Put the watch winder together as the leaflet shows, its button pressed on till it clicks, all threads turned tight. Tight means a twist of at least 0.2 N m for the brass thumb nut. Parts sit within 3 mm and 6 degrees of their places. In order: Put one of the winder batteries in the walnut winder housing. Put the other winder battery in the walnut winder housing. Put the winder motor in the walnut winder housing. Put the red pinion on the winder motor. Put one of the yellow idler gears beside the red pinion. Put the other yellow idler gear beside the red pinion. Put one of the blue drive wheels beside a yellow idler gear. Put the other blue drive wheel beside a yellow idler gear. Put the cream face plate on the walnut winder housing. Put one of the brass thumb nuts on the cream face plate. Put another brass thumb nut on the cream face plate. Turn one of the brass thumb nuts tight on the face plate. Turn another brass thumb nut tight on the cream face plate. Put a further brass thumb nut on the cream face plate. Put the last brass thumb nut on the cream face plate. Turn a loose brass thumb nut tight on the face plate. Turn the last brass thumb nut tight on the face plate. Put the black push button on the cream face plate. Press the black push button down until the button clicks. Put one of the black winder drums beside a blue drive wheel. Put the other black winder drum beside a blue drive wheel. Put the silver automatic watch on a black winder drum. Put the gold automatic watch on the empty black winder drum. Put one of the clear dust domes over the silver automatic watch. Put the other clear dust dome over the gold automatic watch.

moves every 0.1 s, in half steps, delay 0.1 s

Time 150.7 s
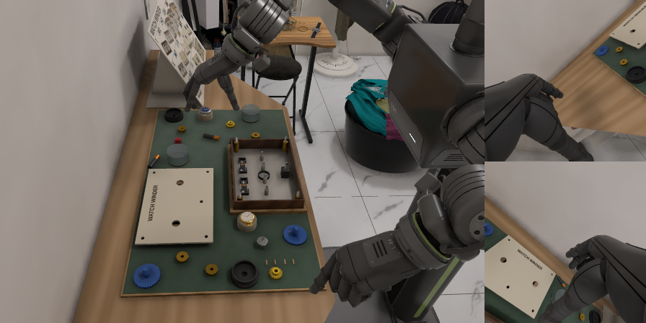C541 R486609416500600500400500495069t513490603i515589604m504553595r491559599l478570592e542557486 L537616319500600500600500505060t513511603i513412604m505463563r492466556l482468550e626604301

Rm501483471r501475458l504463462
Rr501494475l501486466
Rm500498494r500499493l500499482
Rm500500496r500500498
R501502511t500505501i500491501r500500498l501500498 L499502510t500495501i500505501
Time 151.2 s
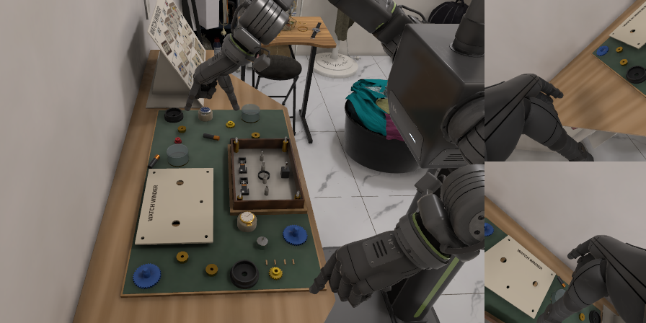C541 R486609416500600500400500495061t513489603i513589604m505536564r491533558l482532551e542557486 L537616319500600500600500505060t513511603i513412604m505463563r492466556l482468550e626604301

R500512527500504500500t500510501 L493508525500504500500t500490501i500511501
R498526551500506500500t500508501i500492501r500500498 L484518549500506500500t500488501i500512501e474504497
R494542579500510500500t500506500i500495500 L475530574500510500500t500487500i500508499e462502495
R492554600500512500500t500501500i500497500 L466540596500512500500t500488500i500508499e450498494
R492562614500514500500t500509501i500490501m501500499r500500499l500500499 L460546609500514500500t500488500i500510500e439482495
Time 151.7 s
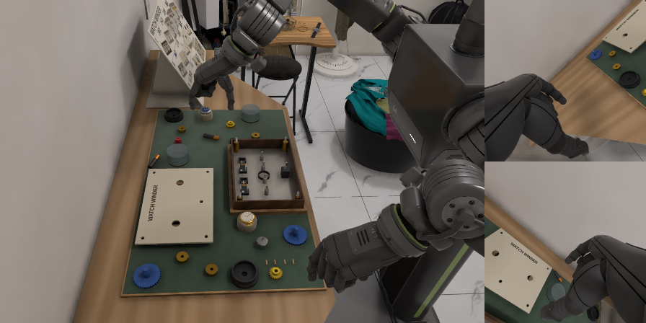C541 R485615427500600500400500500045t513499604i513577605m505537563r491534556l482532551e542559495 L533621329500600500600500500036t513494604i513428605m505463563r492466556l482468550e620604300

R492568621500514500500t500502500i500499500r501500500 L458550615500516500500t500495500i500505500r500500499e431466495
R494568623500516500500i500502500r501500500 L457550619499516502500t501483498i501516498m500500498r500500498l500500498
R493568625500516500500r500500501e508522552 L459552619499516502500t500499500i500503500m500500499r500500499l500499500e410434503
R491568624500516500500t500499500i500502500r499500500e517534578 L459552621500516500500t500499500i500503500
R492572621500514500500m500500501 L458554617502516501500i499495501m500500501r500500501l500500501
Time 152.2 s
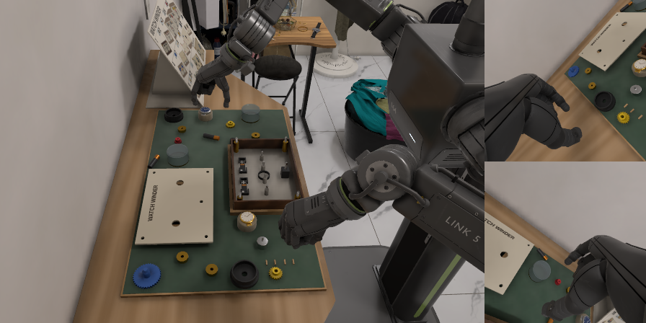C541 R483629452500600500401500511043t513502605i513577605m506537562r492534556l482532550e545564512 L524632354500600499599500489020t513484604i513439605m505463561r492466555l482467550e603593300

R492582614500514500500e511568578 L459562613502516501500e383410539
R493596602500516500500e506572564 L461574607501516502500i500498500e379414552
R493608588500516500500e500582550 L467590594499516502500e377422565
R497618568500516500500e494586536 L473604578502516501500e381444572
R499622548502514501500 L481612557502516501500e396470566
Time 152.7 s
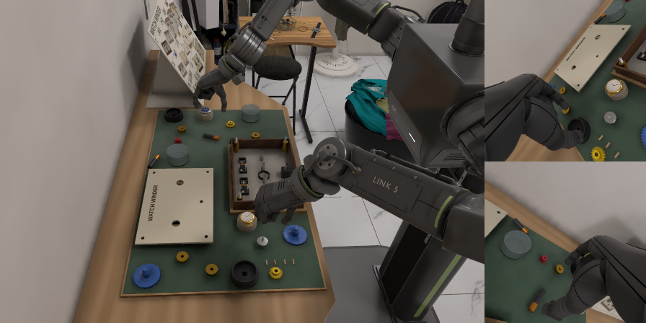C541 R481650472500600499402500522043t513502605i513577605m506537563r491533555l482532550e546579525 L516648375500600499598500478022t513484604i513436605m505463562r492466555l482467550e578576311

R502614528502512501500 L491608537502514501500e417500551
R502594513500510500500 L498590520502512501500e440514535
R503566503500508500500 L502564509502510501500e460516524
R504536501 L503536505
hold
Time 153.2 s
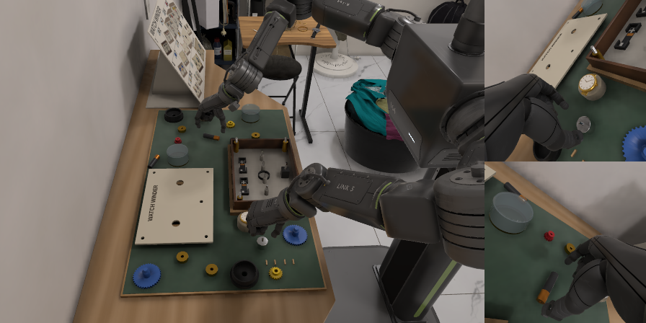C541 R481668476500600500404500529043t513502605i513577605m506537563r491533555l482532550e543590525 L514665379500600500595500470022t513484604i513436605m505463562r492466555l482467550e566577318

hold
hold
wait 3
R502496501 L502498501
L502496501
hold
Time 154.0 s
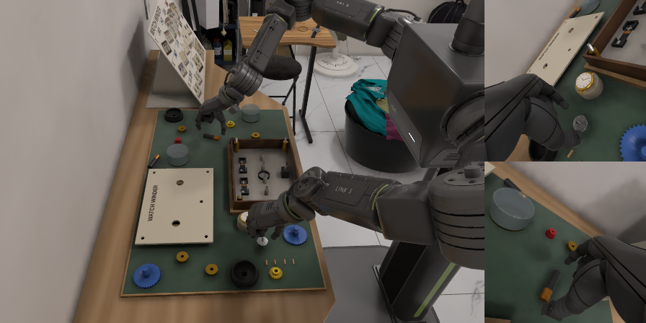C541 R481669476500600500404500529043t513502605i513577605m506537563r491533555l482532550e543590525 L514666380500600500595500470022t513484604i513436605m505463562r492466555l482467550e566577319

hold
hold
R502506499 L502508501
R505512497 L504516501
R505522497 L504528501e483514510
R503526497 L502532501e480510513
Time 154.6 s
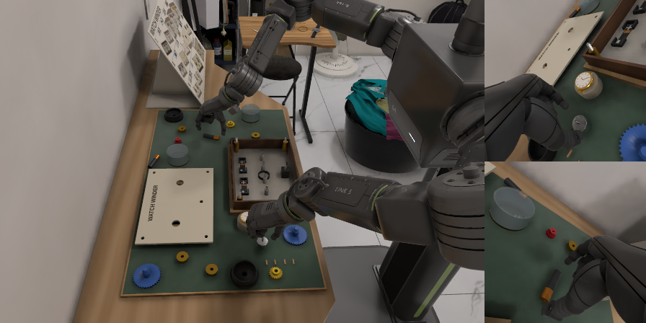C541 R481670476500600500404500529043t513502605i513577605m506537563r491533555l482532550e543591524 L514667380500600500595500470022t513484604i513436605m505463562r492466555l482467550e565579319

R502524499 L502530501e479510515
R502518501e499522502 L502522501
R502510501 L502514499
hold
hold
